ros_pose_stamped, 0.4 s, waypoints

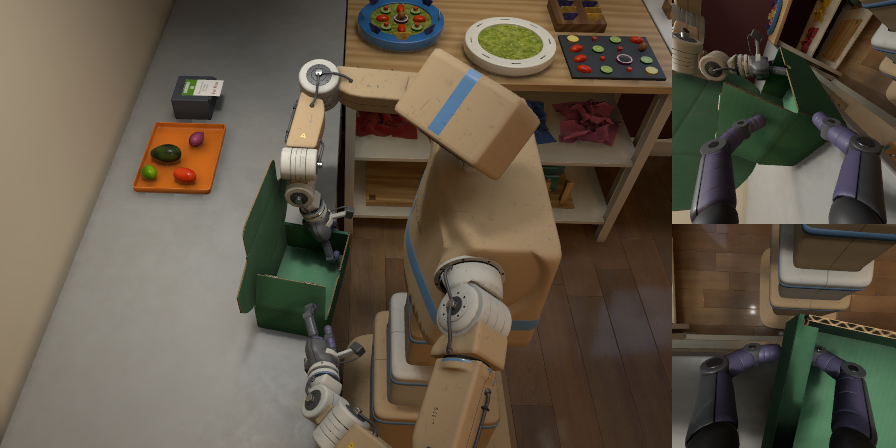R 269 -114 5, -36 2 -93, 0 100 2, 6, tips 0 -10 128, 0 13 129. L 297 138 98, 12 -96 -25, -44 18 -88, 54, tips 0 42 146, 0 -29 145. Base. Camera 225 843 1219, 3 -65 -76, -100 -5 0
right_pose: {position: {x: 0.2688, y: -0.1140, z: 0.0045}, orientation: {x: 0.001, y: -0.983, z: -0.013, w: 0.183}}
right_gripper: {position: 0.0059}
right_thumb: {thumb_x: 0.0000, thumb_y: -0.0100, thumb_z: 0.1282}
right_index: {index_x: 0.0000, index_y: 0.0125, index_z: 0.1291}
left_pose: {position: {x: 0.2972, y: 0.1380, z: 0.0984}, orientation: {x: 0.217, y: -0.762, z: 0.603, w: 0.094}}
left_gripper: {position: 0.0541}
left_thumb: {thumb_x: 0.0000, thumb_y: 0.0419, thumb_z: 0.1457}
left_index: {index_x: 0.0000, index_y: -0.0288, index_z: 0.1447}
base: {forward: 0.0000, left: 0.0000, turn_left: 0.000}

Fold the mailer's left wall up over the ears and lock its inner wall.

right_pose: {position: {x: 0.2653, y: -0.1169, z: -0.0061}, orientation: {x: 0.008, y: -0.980, z: 0.001, w: 0.197}}
right_gripper: {position: 0.0000}
right_thumb: {thumb_x: 0.0000, thumb_y: -0.0002, thumb_z: 0.1221}
right_index: {index_x: 0.0000, index_y: -0.0071, index_z: 0.1187}
left_pose: {position: {x: 0.3012, y: 0.1182, z: 0.0994}, orientation: {x: 0.085, y: -0.892, z: 0.442, w: 0.044}}
left_gripper: {position: 0.0374}
left_thumb: {thumb_x: 0.0000, thumb_y: 0.0279, thumb_z: 0.1435}
left_index: {index_x: 0.0000, index_y: -0.0196, index_z: 0.1394}
base: {forward: -0.0001, left: 0.0001, turn_left: 0.000}
